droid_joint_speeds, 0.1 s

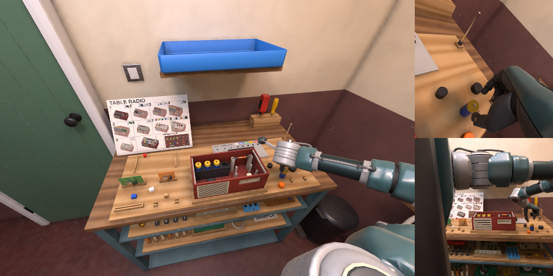R joints 94 104 -115 119 31 -83 109, 327 -565 103, 3 -16 -99, 15 -97 17, 24, tips 16 20 125, 15 74 125, 7 44 74, -10 41 66, -21 39 59. Torso joints 716. Base. Head -31 40. Camera 124 -49 627, 66 -39 -64, -51 -86 0

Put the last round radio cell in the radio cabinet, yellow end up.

[-0.15, -0.09, -0.19, -0.16, -0.17, 0.25, 0.20, 0.75, 0.000, 0.000, 0.000, 0.000, 0.000, 0.000, 0.000, 0.000, 0.000, 0.000, 0.000, 0.000, 0.000, 0.000, 0.000, 0.000, 0.000, 0.000, 0.00, 0.00, 0.00]
